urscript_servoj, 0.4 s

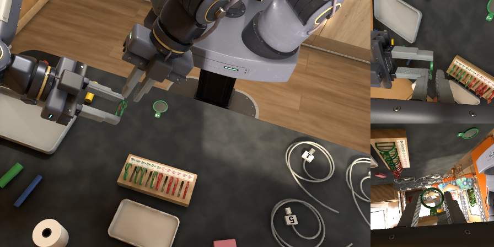R joints 35 56 53 71 -2 82 -91, 518 -122 153, -26 82 -50, -96 -25 9, 37. L joints -38 33 -4 92 -7 36 56, 496 -91 192, 33 -41 -85, -26 83 -50, 12. Torso joints 470. Camera 815 85 659, -52 -11 -84, -32 94 7
servoj([0.6114, 0.9776, 0.9195, 1.2400, -0.0422, 1.4233, -1.5898]) # right
rq_move(170) # right
servoj([-0.6605, 0.5770, -0.0745, 1.6101, -0.1176, 0.6276, 0.9816]) # left
rq_move(228) # left
set_torso([0.470])

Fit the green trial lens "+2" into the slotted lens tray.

servoj([0.6119, 0.9785, 0.9200, 1.2398, -0.0414, 1.4232, -1.5903]) # right
rq_move(188) # right
servoj([-0.6651, 0.5817, -0.0777, 1.6116, -0.1195, 0.6218, 0.9899]) # left
